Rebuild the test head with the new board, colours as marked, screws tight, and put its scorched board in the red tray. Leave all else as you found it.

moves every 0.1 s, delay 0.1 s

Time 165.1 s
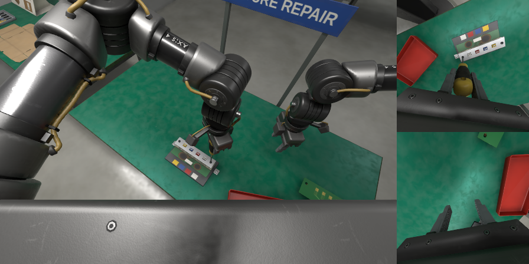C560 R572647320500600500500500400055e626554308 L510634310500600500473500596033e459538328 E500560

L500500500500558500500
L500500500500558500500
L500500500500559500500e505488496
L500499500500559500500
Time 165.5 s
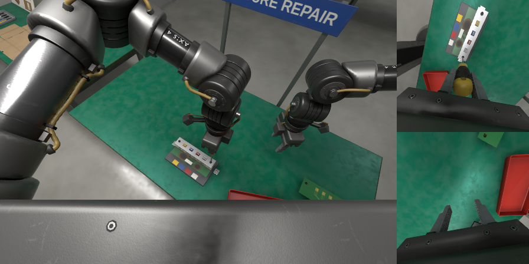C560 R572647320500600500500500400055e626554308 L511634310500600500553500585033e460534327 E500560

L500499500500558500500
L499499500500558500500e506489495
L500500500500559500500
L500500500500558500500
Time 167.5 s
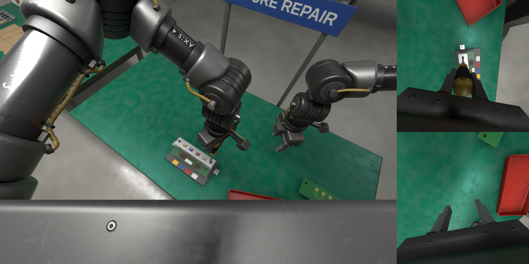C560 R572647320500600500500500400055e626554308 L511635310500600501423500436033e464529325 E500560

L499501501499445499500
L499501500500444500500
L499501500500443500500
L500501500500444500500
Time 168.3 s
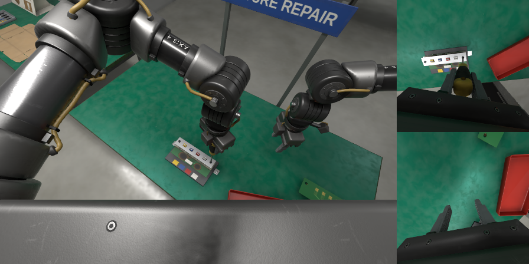C560 R572647320500600500500500400055e626554308 L511635311500600500564500423033e459538328 E500560

L500501499500444500500
L500501500500444500500
L499501500500444500500e500501500
L499501500500443499500e499498500
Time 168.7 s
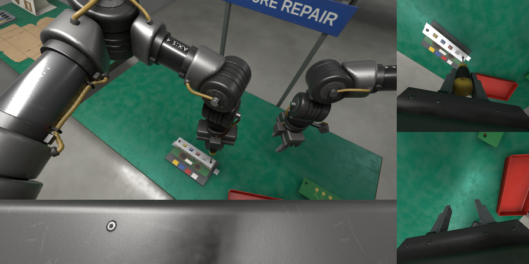C560 R572647320500600500500500400055e626554308 L511635311500600500600500492033e459541329 E500560

L499501499500443499500
L500501499500444500500e502501499
L500501500499444500500e503496498
L500501500499444500500
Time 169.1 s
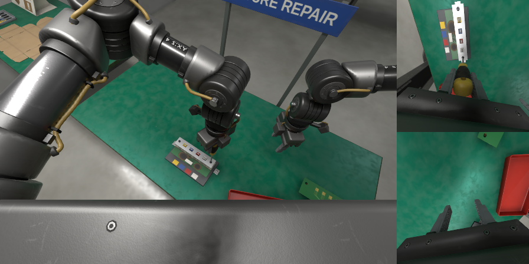C560 R572646320500600500500500400055e626554308 L511635310500600500575500566033e459541329 E500560

L500501499500444500500e499505501
L500501499500444500500e501499500
L500501500500444500500
L500501500500444500500e497505502
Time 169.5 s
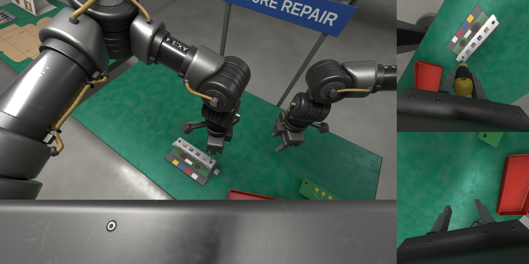C560 R572647320500600500500500400055e626554308 L511636310500600500505500600033e459541329 E500560

L500501500500448500500
L500501500500467500500
L500501500500487500500
hold
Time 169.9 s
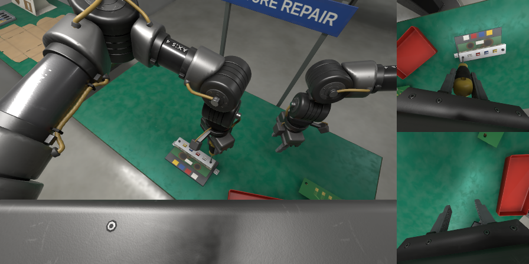C560 R572647320500600500500500400055e626554308 L511635310500600500449500586033e458543329 E500560

L499501500
hold
L500499500500502500500
L500496500500505500500e501490499
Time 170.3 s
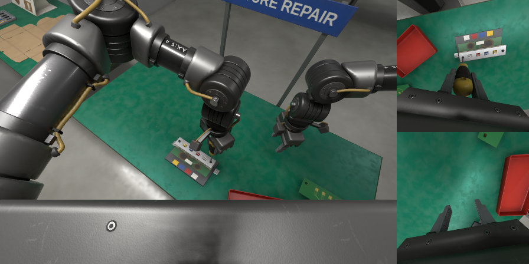C560 R572647320500600500500500400055e626554308 L511635310500600500448500585033e458543329 E500560

L500495500500519500500e502485498
L500496500500539500500e502486498
L499499499500553500500e502488498
L499499500500557500500
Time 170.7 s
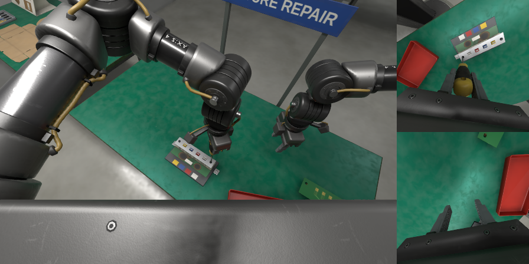C560 R572647320500600500500500400055e626554308 L511634310500600500483500599033e459539329 E500560

L499500500500558500500
L500499501500558500500e503488497
L500500500500558500500
L500499500500559500500
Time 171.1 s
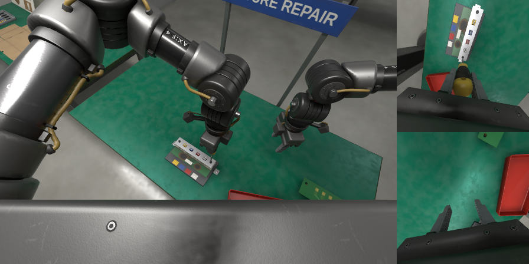C560 R572647320500600500500500400055e626554308 L511634311500600500561500579033e460535327 E500560

L500499500500558500500e504486496
L500499500500558500500
L500500500500558500500
L500500500500559500500
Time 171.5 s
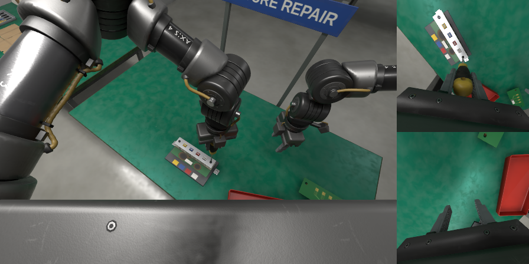C560 R572647320500600500500500400055e626554308 L511634310500600500600500508033e462530326 E500560

L500500500500558500500e507487494
L500499500500558500500e504490496
L500499500500558500500e501498499
L500500500500559500500e498504502
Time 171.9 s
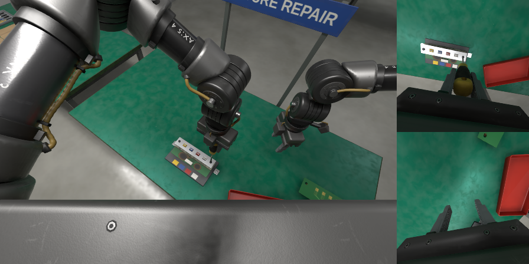C560 R572647320500600500500500400055e626554308 L511634311500600500573500432032e464525324 E500560

L500500500500558499500
L500500500500558499500e498502501
L500499500500558500500
L500500499500558500500e503498498
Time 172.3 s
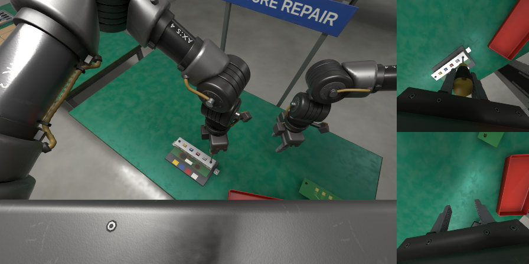C560 R572647320500600500500500400055e626554308 L511634310500600500498500400032e464526324 E500560

L500499499500558500500e499502501
L500500499500558500500
L499501500500550500500
L500504500500534500500e502502500
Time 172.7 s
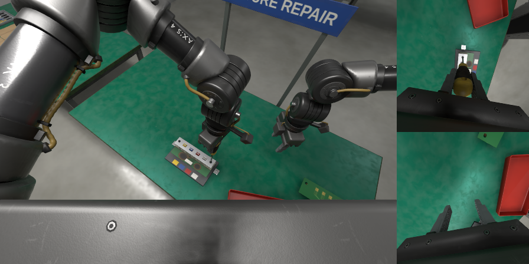C560 R572647320500600500500500400055e626554308 L511634310500600500425500433032e464526324 E500560

L500505500500507500500e495515506
L500503500500475500500e492520508
L500501500500453500500
L499501500500445500500
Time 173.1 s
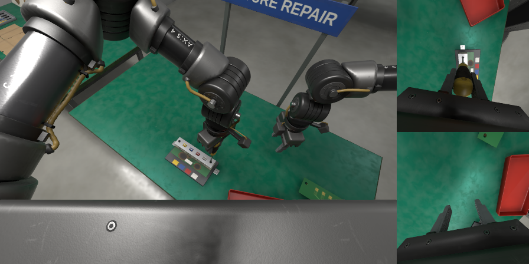C560 R572647320500600500500500400055e626554308 L511635310500600500429500430032e463530326 E500560

L499501500500444500500
L499501500500444500500
L499501500500443500500e496510503
L499501500500443500500
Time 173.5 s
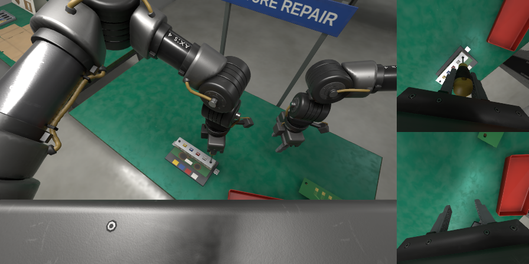C560 R572647320500600500500500400055e626554308 L511635311500600500500500400032e460535327 E500560

L499501500500444500500
L499501500500444500500e499506501
L499501500500443500500
L500501500500444500500
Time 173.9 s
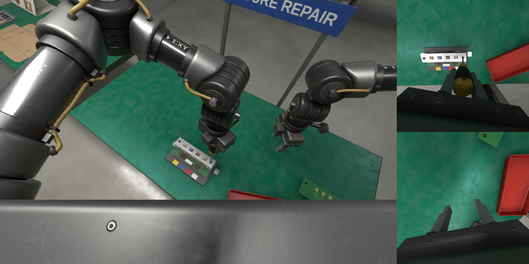C560 R572647320500600500500500400055e626554308 L511635311500600500572500430032e459539328 E500560

L500501500500445500500e499509501
L500501500499444500500
L499501500500444500500e500499500
L500501499500444500500e502497499
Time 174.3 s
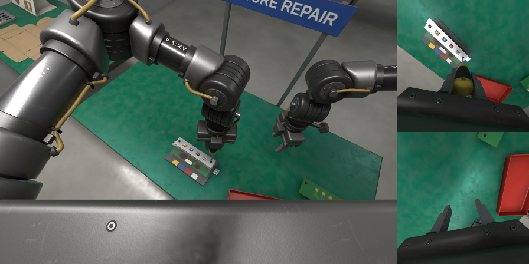C560 R572647320500600500500500400055e626554308 L511635311500600500600500503032e458542329 E500560

L500501499500444500500
L500501499500444500500e502497499
L500501500499445500500
L500501500499444499500e499503500
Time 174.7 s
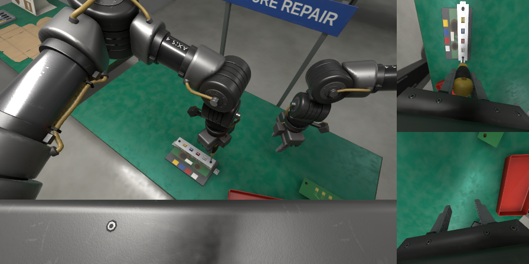C560 R572647320500600500500500400055e626554308 L511635311500600500568500573032e459541329 E500560

L500501499500444500500e500499500
L500501499500445500500e502497499
L500501499500445500500
L500501500500444500500
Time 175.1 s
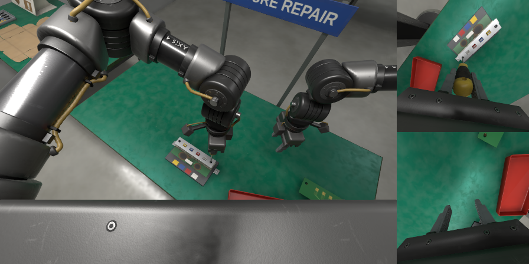C560 R572647320500600500500500400055e626554308 L511635310500600500496500600032e459540329 E500560

L500501500500456499500
L500501500500477499500
hold
L500501500
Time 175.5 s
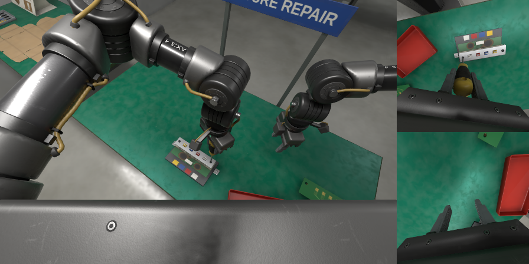C560 R572647320500600500500500400055e626554308 L511635310500600500448500585032e458543329 E500560

hold
L500500500500502500500
L500498500500504500500
L500495500500510500500e501492499
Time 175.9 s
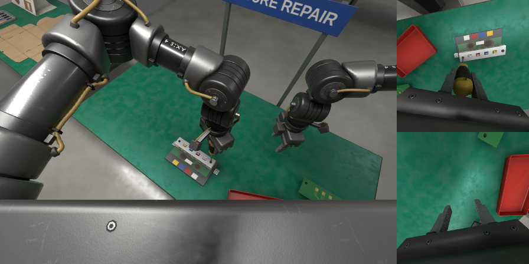C560 R572647320500600500500500400055e626554308 L510635310500600500449500586032e457543329 E500560

L500495500500526500500e502488498
L500497500500543500500e502487498
L500499500500551500500
L500500500500552500500
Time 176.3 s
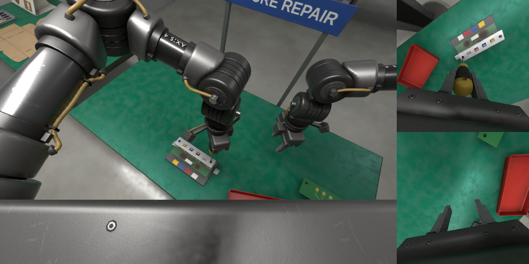C560 R572646320500600500500500400055e626554308 L510633310500600500489500599032e458539329 E500560

L500500500500553500500
L500500500500553500500
L499499500500553500500e504488497
L500499500500553500500
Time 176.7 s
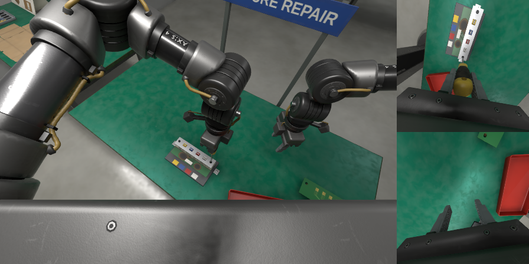C560 R572646320500600500500500400055e626554308 L511634311500600500560500580032e459536328 E500560

L500500500500553500500
L500500500500553500500
L500499500500552500500e504487496
L500499500500553500500
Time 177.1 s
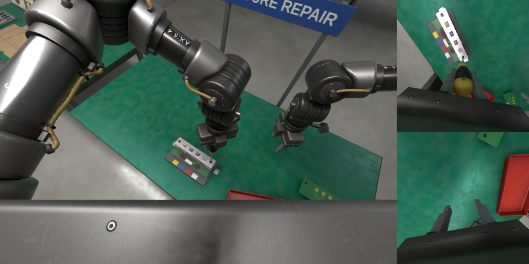C560 R572647320500600500500500400055e626554308 L511634311500600500599500517032e461533327 E500560

L500500500500553500500
L500500500500553499500
L500499500500553499500e505488495
L500500500500550500500
